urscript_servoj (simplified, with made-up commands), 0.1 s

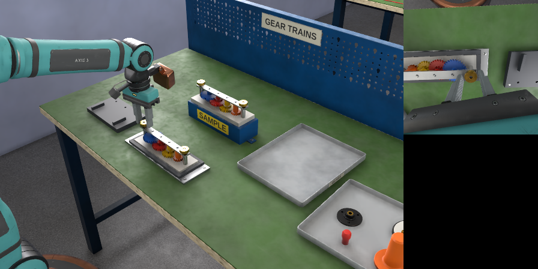R joints 20 -8 116 0 71 -7, 533 -168 81, 0 0 -100, 22 98 0, 35. Camera -459 -861 834, 74 37 -56, 42 -91 -5
servoj([0.3414, -0.1379, 2.0285, -0.0022, 1.2453, -0.1190])
rq_move(175)

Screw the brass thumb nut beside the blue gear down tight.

servoj([0.3431, -0.1377, 2.0286, 0.0007, 1.2454, -0.8281])
